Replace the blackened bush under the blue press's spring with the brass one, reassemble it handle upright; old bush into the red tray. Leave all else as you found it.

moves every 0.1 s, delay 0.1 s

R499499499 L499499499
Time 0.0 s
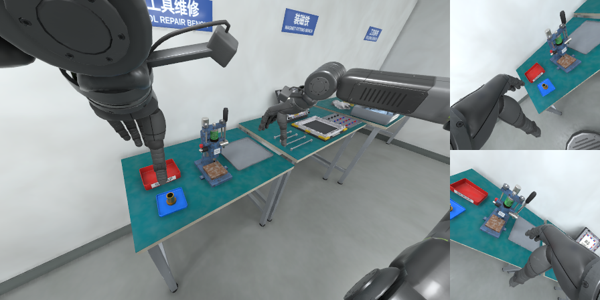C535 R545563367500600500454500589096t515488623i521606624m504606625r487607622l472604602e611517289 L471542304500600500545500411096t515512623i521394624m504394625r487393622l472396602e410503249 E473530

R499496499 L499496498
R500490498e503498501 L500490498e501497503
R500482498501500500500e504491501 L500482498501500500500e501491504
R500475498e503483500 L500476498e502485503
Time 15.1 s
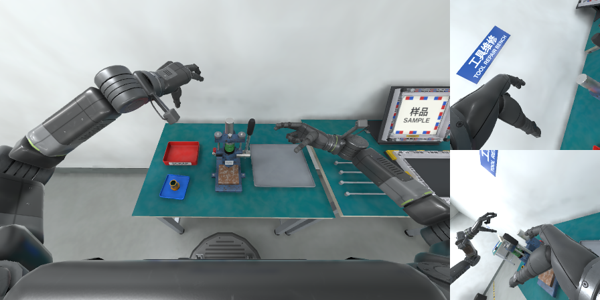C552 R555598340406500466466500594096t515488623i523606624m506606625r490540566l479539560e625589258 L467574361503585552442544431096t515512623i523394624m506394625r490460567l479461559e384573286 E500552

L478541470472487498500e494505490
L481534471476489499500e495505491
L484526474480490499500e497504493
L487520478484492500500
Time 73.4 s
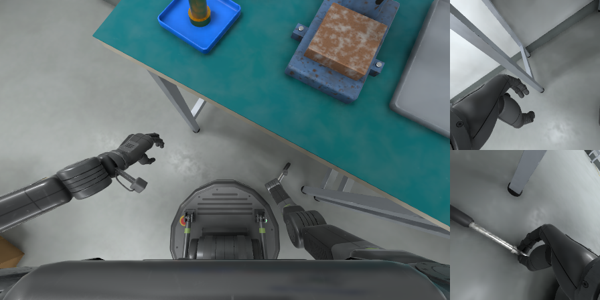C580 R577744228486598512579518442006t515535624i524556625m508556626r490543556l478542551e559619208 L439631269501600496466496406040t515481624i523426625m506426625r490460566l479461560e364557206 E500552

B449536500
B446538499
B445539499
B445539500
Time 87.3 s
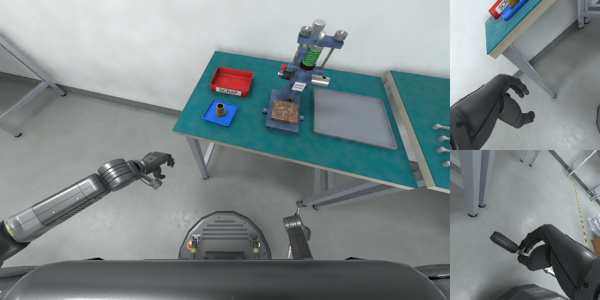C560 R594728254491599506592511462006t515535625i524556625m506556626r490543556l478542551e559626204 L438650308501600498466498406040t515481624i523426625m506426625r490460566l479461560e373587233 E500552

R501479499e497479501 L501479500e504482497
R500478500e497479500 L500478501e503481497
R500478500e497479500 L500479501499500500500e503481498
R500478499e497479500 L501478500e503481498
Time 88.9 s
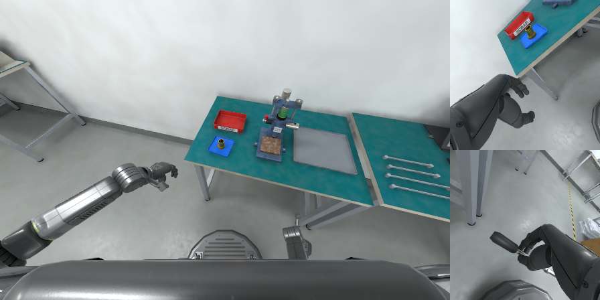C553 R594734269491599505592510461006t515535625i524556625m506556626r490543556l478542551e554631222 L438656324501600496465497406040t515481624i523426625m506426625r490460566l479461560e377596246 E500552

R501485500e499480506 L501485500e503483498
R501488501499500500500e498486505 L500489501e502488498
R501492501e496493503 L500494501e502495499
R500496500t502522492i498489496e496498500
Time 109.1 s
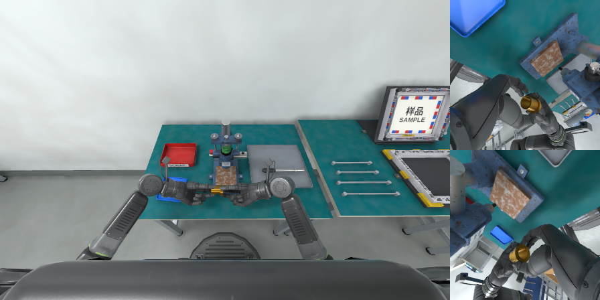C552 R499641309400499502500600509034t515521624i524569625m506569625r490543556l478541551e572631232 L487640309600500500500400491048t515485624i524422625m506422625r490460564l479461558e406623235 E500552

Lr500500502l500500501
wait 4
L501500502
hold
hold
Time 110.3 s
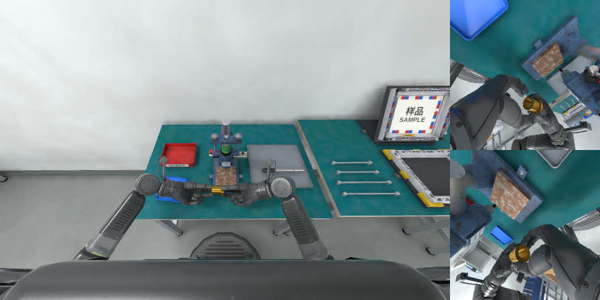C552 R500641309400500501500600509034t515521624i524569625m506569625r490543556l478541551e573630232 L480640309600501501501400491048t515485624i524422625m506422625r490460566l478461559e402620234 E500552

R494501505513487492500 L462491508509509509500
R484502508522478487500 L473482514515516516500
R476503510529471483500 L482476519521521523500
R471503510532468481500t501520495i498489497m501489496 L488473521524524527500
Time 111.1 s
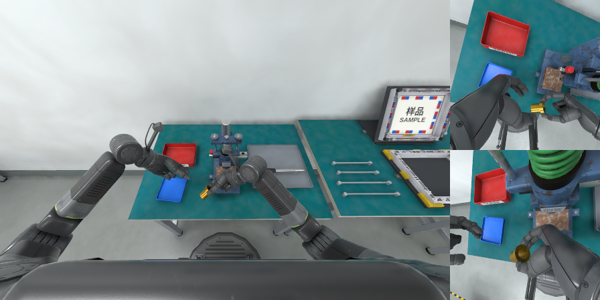C552 R483646312434561455502561579033t514521624i523569625m506568625r490543556l478541551e571626263 L461625320568566469532435431048t515485624i524422625m506422625r490460566l478461559e388604260 E500552

R468503504533467481500 L491473516525525527500
R472506505533467481500 L491474515525524527500
R475510506533467481500 L491474514525524527500
R480515507532468481500 L491475513524525527500
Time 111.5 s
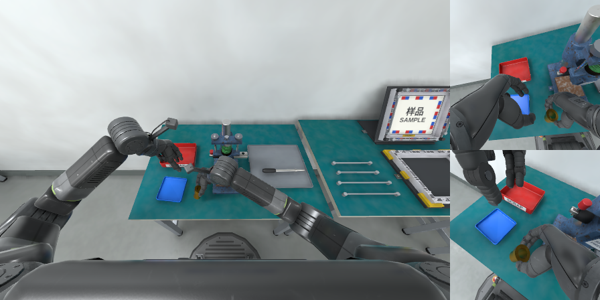C552 R472650315476593471470522593033t514521624i524569625m507569625r490543556l478541551e563620278 L455616327526595482520476405048t515485624i524422625m506422625r490460566l478461559e387595272 E500552

R485519507530470483500 L494476512523527525500
R491522506522478488500 L505476511516539515500
R496524503513487493500 L517476509507552505500
R499520501e500500500 L524475509501559500500
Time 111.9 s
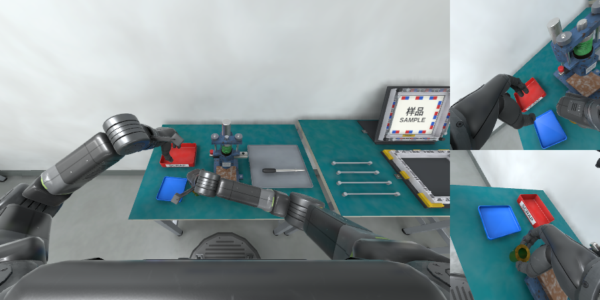C552 R468660318500600499443501582033t514521624i524569625m507569625r490543556l478541551e560618282 L455606333499600499469499405048t515485624i524422625m506422625r490460566l478461559e384587275 E500552

R500514499502499500500t502519495i499490497m499490496 L525474509500560499500
R501506500t502518496 L526474509499560498500
Rt502519496 L527474508499560498500
Rt502521495 L526474508499560498500
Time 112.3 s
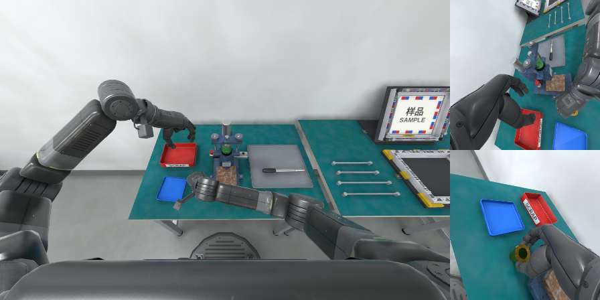C552 R468664319500600501442499582033t515520624i524569625m506568625r490543556l478541551e560618282 L465596336499600499408499461048t515485624i524422625m506422625r490460566l478461559e389581286 E500552

Rt503524494i498488497m500489496 L525475508500561499500
Rt503526493i498487497m500488496 L525478507500561499500
Rt503528492m500487495 L525482505500561499500e548467542
R501500499i498486496 L523488503500560499500e540450535
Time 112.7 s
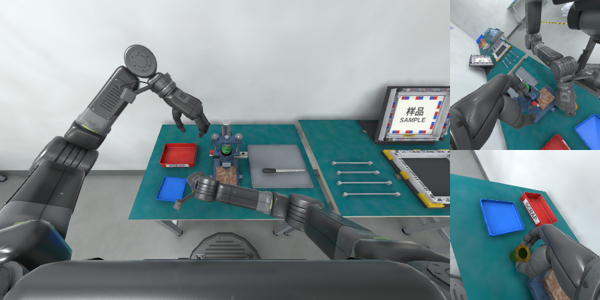C552 R468664318500600500442500582033t515521624i524569625m506568625r490543556l478541551e560618282 L475588339500600499411500545048t515485624i524422625m506422625r490460566l478461559e408573305 E500552

L520493502501560500500e540440530
L519498501501560500500e545443523
L519501500500559499500e550447517
Re500501500 L518503500500557499500e552448510
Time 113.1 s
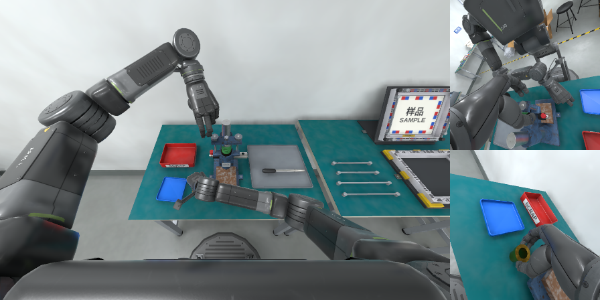C552 R468664318500600500442500582033t515521624i524569625m506568625r490543556l478541551e560618282 L483587340500600500476500597048t515485624i524422625m506422625r490460566l478461559e426549315 E500552

L517503500500556500500e554448503
L517503499501557500500e553452497
L517504499501557500500e549461493
L511503498500540500500e532478495
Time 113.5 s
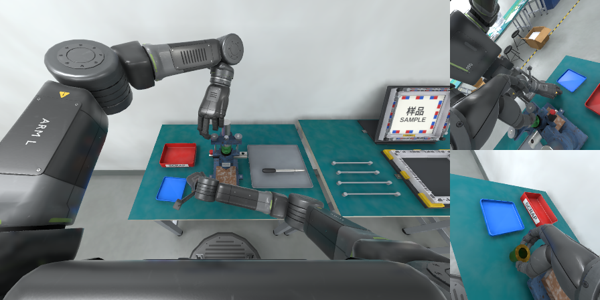C552 R467663318500600500442500582033t515521624i524569625m506568625r490543556l478541551e559618282 L490588340500600500553500585048t515485624i524422625m506422625r490460566l478461559e447530314 E500552

L504501499499518500500
Rt503525493i498487496 L499500500500504500500
Rt502520495i498489497m500490496
Rt502518496i499490498m500491497
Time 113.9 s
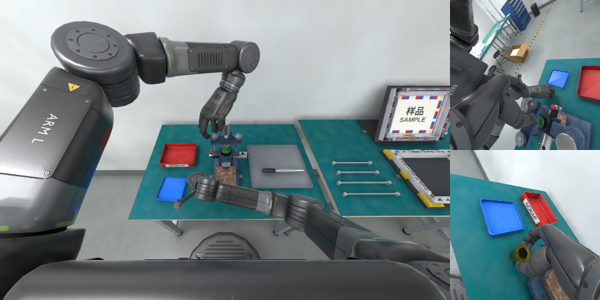C552 R467664318500600500442500582033t515521624i523569625m506568625r490543556l478541551e560618282 L491589341500600500566500575048t515485624i524422625m506422625r490460566l478461559e450528314 E500552

Rt501508499i500496499m500496499
Rt499500500i501500500m500501500
Rt500499500i500501500
Rt500499500i499502500m500501500
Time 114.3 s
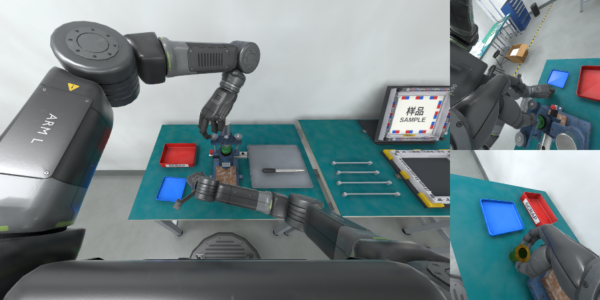C552 R467664318500600500442500582036t514519624i524570625m506570625r490543556l478541551e559618282 L491589341500600500566500575048t515485624i524422625m506422625r490460566l478461559e450528314 E500552

Rt500498500i499502500m500502500
Rt500496500i500504500m500505500
Rt500494500i500507500m500508500r500500503l501498503
Rt501497500m500507500r500499504l500498505
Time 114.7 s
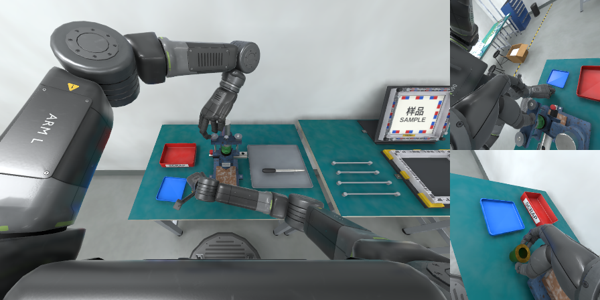C552 R468664318500600500442500582045t514515624i524575625m506575625r490543557l479541551e560618281 L491589341500600500566500575048t515485624i524422625m506422625r490460566l478461559e450528314 E500552

Ri500504500r500498507l500499504
Rr500499504l500500502
Rr500500503l500500502
Rr500500502
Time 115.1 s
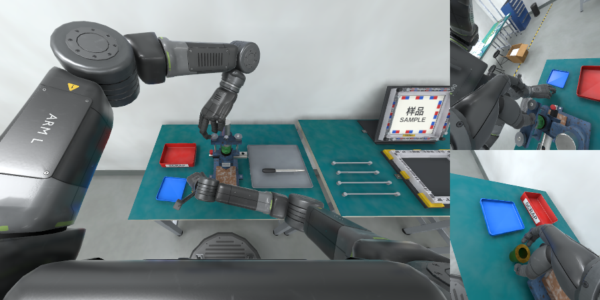C552 R467664318500600500442500582050t515514624i523579625m506579625r490541564l478539557e560618282 L491589341500600500566500575048t515485624i524422625m506422625r490460566l478461559e450528314 E500552

Rr500500502l500500502
hold
Rr500499501l501500502
Rr500499501
Rr500499501
R499498498l500500501
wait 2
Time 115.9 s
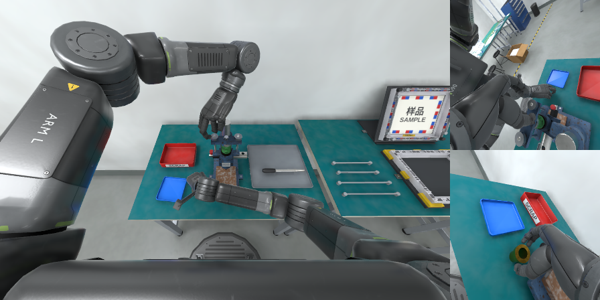C552 R467663318500600500442500582050t515514624i523579625m506579625r490540566l479539559e559618281 L491589341500600500566500575048t515485624i524422625m506422625r490460566l478461559e450528314 E500552

hold
R500486499 L500506498t500495500i500504500m500504500
R500473499 L500514498i500505500m500505500
R500465499 L500518498t500495500i500505500m500505500
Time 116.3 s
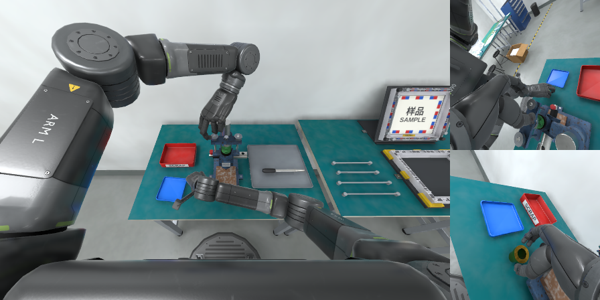C552 R467658318500600500442500582050t515514624i523579625m506579625r490540566l478539559e559617283 L491591340500600500566500575041t515482624i524425625m506425625r490460566l478461559e450530314 E500552

R504466498 L500517498t500499500i500501500m500501500
R522471494500502500500 L500510498t501490498i499505499m500505499r500500499l501500499
R542477489500504500500e536497498 Lt500499500i500502500m500502500r500500501l501500500
R554480485499505500500e547497493 Lt500493499i500504499m500504499r500500499
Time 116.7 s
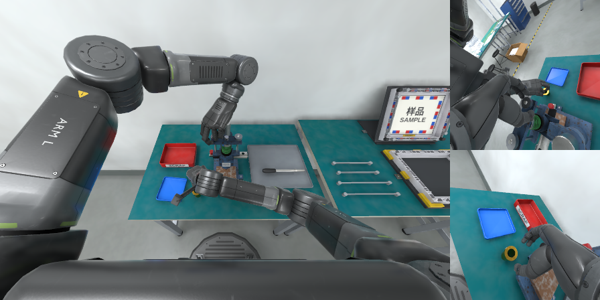C552 R476647316500600501445499583050t515514624i523579625m506579625r490540566l479539559e567616284 L491596340500600500566500575030t516475623i523430625m506430625r490460565l479461559e450533315 E500552

R555480484499505500500e547495490 Lt499503501i501499501m500499501r500500501l500500501
R555480485500505499500e547493487 L500499499
R555480486500505499500e548490486
R554482488500505499500e548487484 Lt500501500
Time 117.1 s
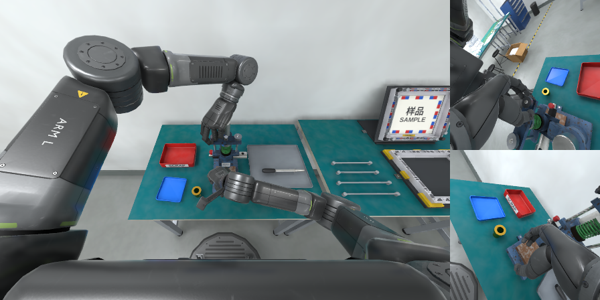C552 R498638310500600501451499587050t515514624i523579625m506579625r490540566l479539559e586613279 L491596340500600500566500575034t515477624i524429626m506429626r490460566l479461560e449533315 E500552

R554484492499505499500e549483483
R553486500500505500500e549478482
R552489508500506500500e548473482
R551493517500506500500
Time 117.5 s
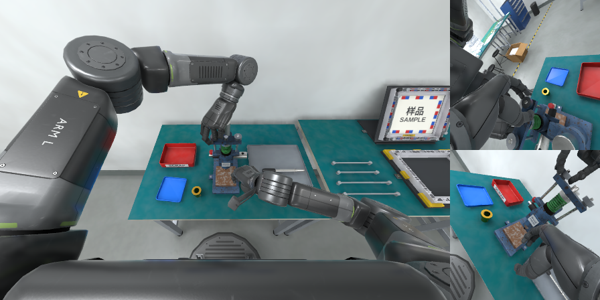C552 R520633310499600501457499590050t515514624i523579625m506579625r490540566l479539559e606604271 L491596340500600500566500575034t515477624i524429626m506429626r490460566l479461560e449533315 E500552

R550496524500505499500
R549499529499505499500
R545499529500505500500
R529498519
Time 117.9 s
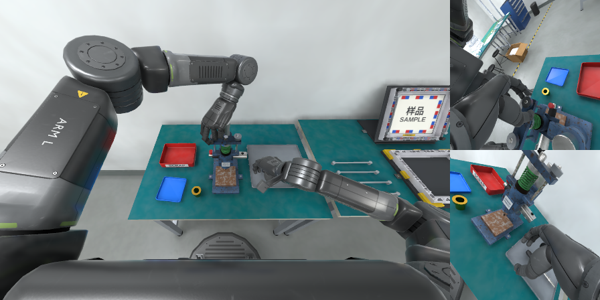C552 R540632321500600500464500593050t515514624i523579625m506579625r490540566l479539559e620591264 L490596340500600500566500575034t515477624i524429626m506429626r490460566l479461560e449533315 E500552

R510498506
hold
R498499499
hold
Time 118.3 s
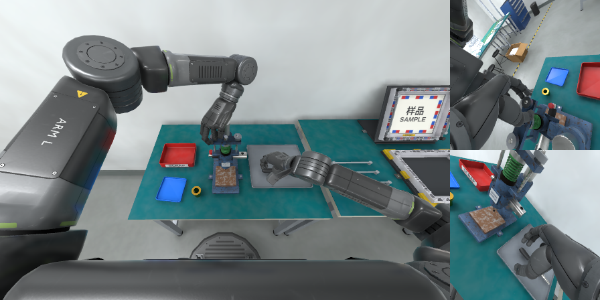C552 R543632323500600500465500594050t515514624i523579625m506579625r490540566l479539559e622590263 L490596340500600500566500575034t515477624i524429626m506429626r490460566l479461560e449532315 E500552

hold
L499499498
R499500499 L498498497
hold
hold
